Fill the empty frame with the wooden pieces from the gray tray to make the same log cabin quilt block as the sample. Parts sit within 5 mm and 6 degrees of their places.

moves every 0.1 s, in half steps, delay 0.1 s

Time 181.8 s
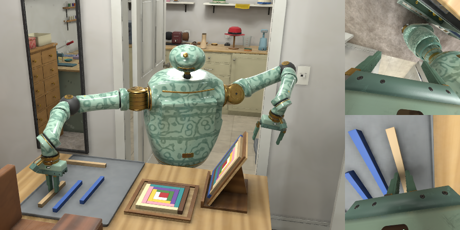C520 R384700572500600500403500523017e386634643 L616682659480596519402480500110e649605714

R516450496500492500500
R539446489500478500500
R564458481502466500500
R579476475502462500500
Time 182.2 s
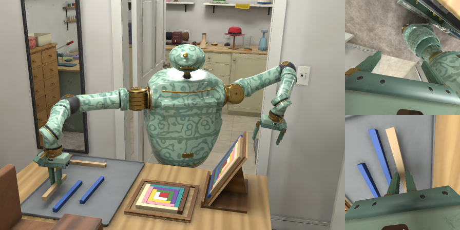C520 R391691570500600500401500510017e387633642 L616682659480596519402480500110e649605714

R587490472500462500500e513490462
R589498474500462500500e517486459
R589498474500460500500
R589500474500460500500
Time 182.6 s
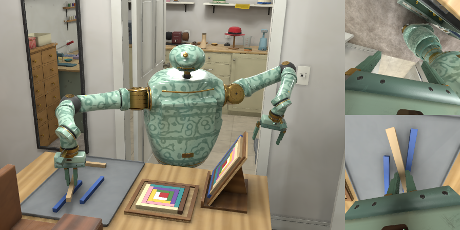C520 R409690564499600500402499482017e391630633 L616682659480596519402480500110e649605713

R589500474500462498500
R587498474500462498500
R587498474500462500500
R589498474500462500500
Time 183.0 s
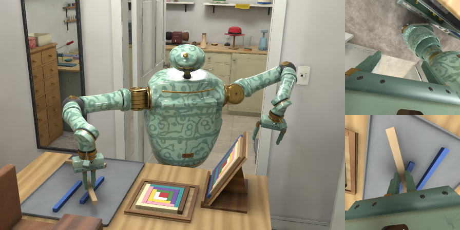C520 R428690558499600500410500455017e397629623 L616682659481596519402480500110e649605713

R589498474500460500500
R589498474500460498500
R589500474500460498500
R587500474500462500500
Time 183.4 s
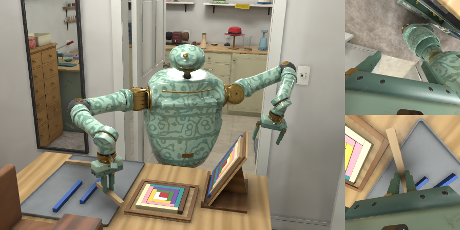C520 R444689553499600501424500435017e404629614 L616682659481596519402480500110e649605714

R589500474500462500500
R589498474498462498500e562496453
R587498474498462498500
R585498474498462500500
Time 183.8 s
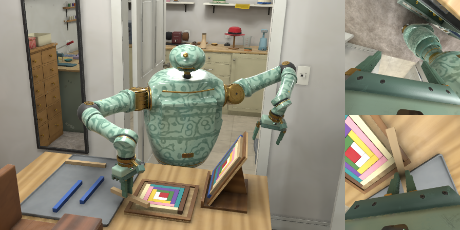C520 R465690546499600501449500414017e420629602 L616682659481596519402480500110e649605713

R587502474500462500500
R587506474500462500500
R578512477498466498500
R556522484498474498500
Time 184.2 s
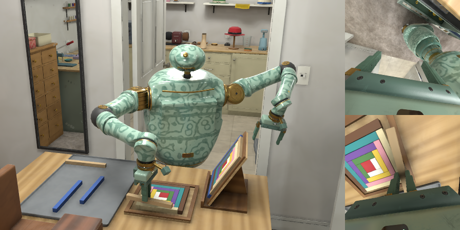C520 R483691541499600501473501404017e435631595 L616682659480596519402480500110e649605713

R531520492498484498500
R510512497
hold
R500498500500500500500
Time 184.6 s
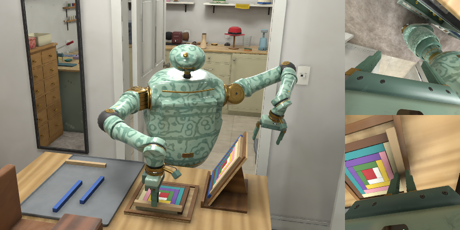C520 R487694540500600500480500402017e439633594 L616682659480596519402480500110e649605713

hold
hold
R498506502
R498510502
